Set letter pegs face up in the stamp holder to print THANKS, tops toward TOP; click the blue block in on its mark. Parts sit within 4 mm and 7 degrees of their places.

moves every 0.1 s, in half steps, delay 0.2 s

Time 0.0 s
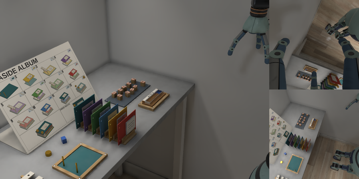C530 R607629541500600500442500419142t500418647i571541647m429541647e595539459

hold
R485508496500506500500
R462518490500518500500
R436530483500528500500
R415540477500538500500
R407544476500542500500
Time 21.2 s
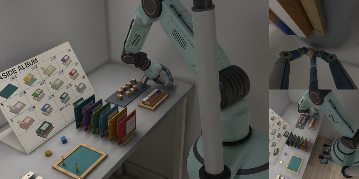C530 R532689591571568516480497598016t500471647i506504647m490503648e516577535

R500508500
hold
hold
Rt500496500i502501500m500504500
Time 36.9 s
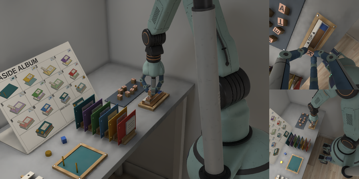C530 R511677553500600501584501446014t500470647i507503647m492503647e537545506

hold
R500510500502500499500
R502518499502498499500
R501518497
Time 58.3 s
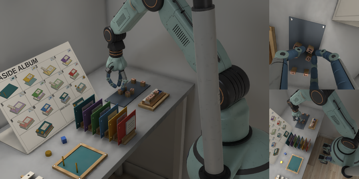C530 R471683578500600500436500577024t500464647i511506647m490506647e516567525

R500516500
R500516500
R500514500
R500510500
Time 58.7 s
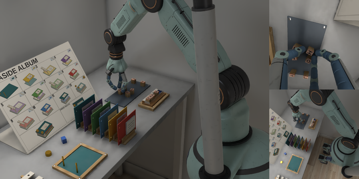C530 R472686578500600500436500577024t500464647i511506647m490506647e515569526

hold
hold
hold
Rt500504500i498499500m502499500
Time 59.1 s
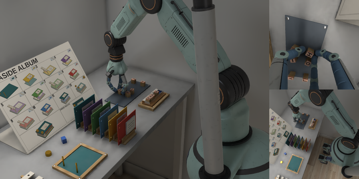C530 R472687578500600500436500577024t500464647i511506647m490506647e515569526

hold
Rt500504500
Rt500504500i498499500m502498500
Rt500504500i498499500
Rm501499500
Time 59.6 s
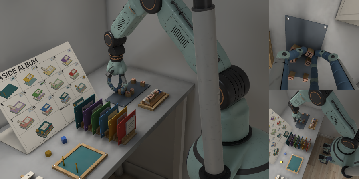C530 R472687578500600500436500577017t500469647i508505647m492505647e515569526

Rt500502500
Rt500503500m502499499
Rt500505499i498498499
Rt500505498i497497498
hold
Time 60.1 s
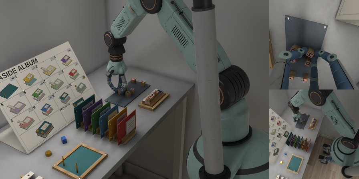C530 R472687578500600500436500577015t500472647i508505647m493505647e515569526

Rt500503499m501497499
R500498500t500503499i497496498
R500486500
R500472500
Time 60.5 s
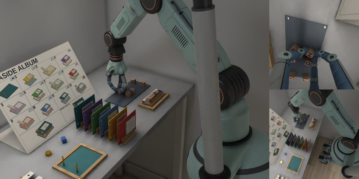C530 R472687578500600500436500577014t500472647i507505647m492504647e515569526

R500462500
R503458501500504500500
R517464496500526500500
R533472492499554498500
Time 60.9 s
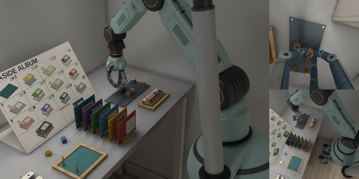C530 R472679578500600500439500579014t500472647i507504647m492504647e517566524

R549484491499580498500
R558492490500596500500
R564496488500604500500
R564496488500606500500
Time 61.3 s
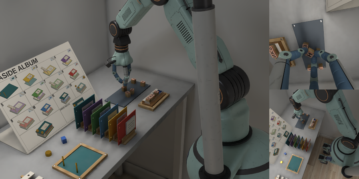C530 R483675576500600500497500600014t500472647i507504647m492504647e523560521

R564496488500608500500
R563498486500608500500
R563500486499606498500
R561502487499604498500
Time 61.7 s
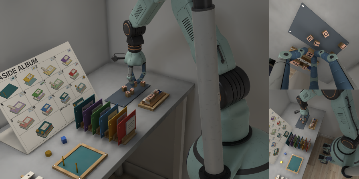C530 R497675573499600500570501571014t500472647i507504647m492504647e529554518

R563502489501604497500
R564504488501606497500
R563508486500606500500
R561512487500604500500
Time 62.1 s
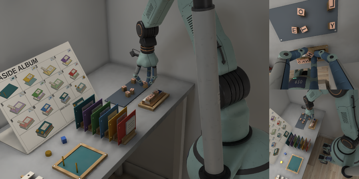C530 R509675571500600500599500510014t500472647i507504647m492504647e535550515

R549508491502584499500
R536504492502560499500
R518502495499532498500
hold
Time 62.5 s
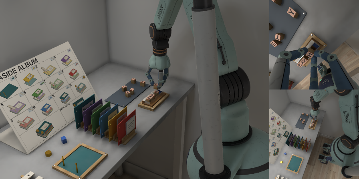C530 R521677568499600500585501447014t500472647i507504647m492504647e539548514

hold
R499500506499492498500
R500502507496486498500
R501510504
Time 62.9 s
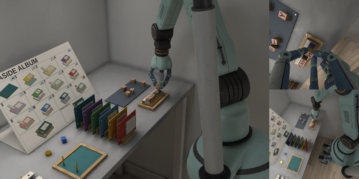C530 R521677568500600500585500447014t500472647i507504647m492504647e539549514

R501516502
R500516500
R499516498
R499514498
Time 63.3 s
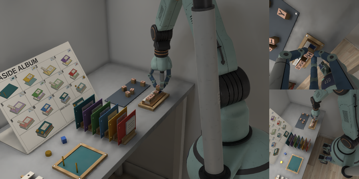C530 R521680569501600498587498450014t500472647i507504647m492504647e538550517

R499510498
R499510498
R499508498
R497506495
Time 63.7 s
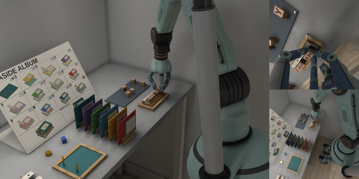C530 R521683568501600498587498450014t500472647i507504647m492504647e537551519

R493502490
R493500486
R492500484
R490500485
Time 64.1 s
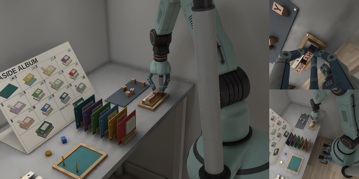C530 R519684566501600498587498450014t500472647i507504647m492504647e536551518

R491500487
R494500492
R498502497
hold
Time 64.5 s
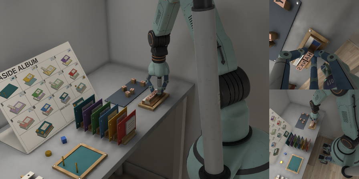C530 R518684564501600498587498450014t500472647i507504647m492504647e536551516

hold
hold
Rt500497499i502501500m498501500
Rt500498499
Rt500498499
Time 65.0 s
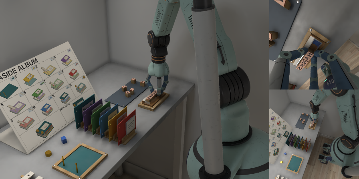C530 R518684564501600498587498450015t500471646i507504647m492504647e536551517

Rt500495500i502501500m498501500
Rt500494501i502501500m499500500
Rt500496501
hold
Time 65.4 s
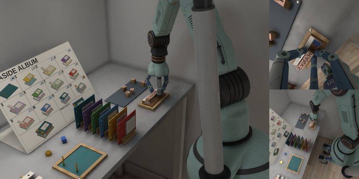C530 R518684564501600498587498450020t500467646i509505646m490505647e536551517

hold
hold
R500482500
R498468501500496500500
R487472506500474500500m500501500
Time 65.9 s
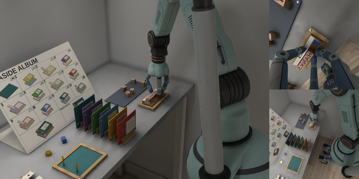C530 R518682564501600498587498450023t500464647i510506647m490505647e536550516

R474482515498450501500
R460490523498428501500
R450494526501410502500
R449496528501404502500
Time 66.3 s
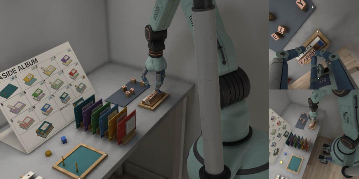C530 R512678567501600498599499483023t500464647i510506647m490506647e535550515

R449498528500402500500
R450500529499400503500
R450504529499402503500
R448508530499402503500
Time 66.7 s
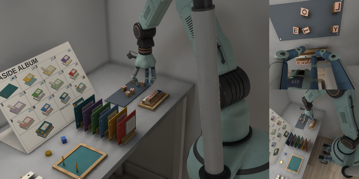C530 R501677573501600499585499553023t500464647i510506647m490506647e531554518

R450514526501406502500
R459522521501422502500
R472524516498444501500
R485516510498470501500
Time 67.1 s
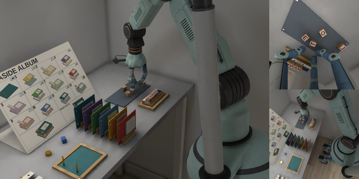C530 R490681579501600500528500596023t500464647i510506647m490506647e525560523

hold
hold
hold
hold
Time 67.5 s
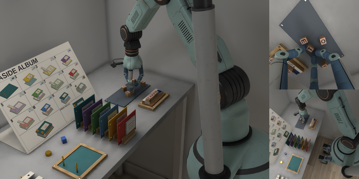C530 R489682580500600499520501598023t500464647i510506647m490506647e524562525

hold
Rt500502500
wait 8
R499506498
R498512497503498501500
R498514497
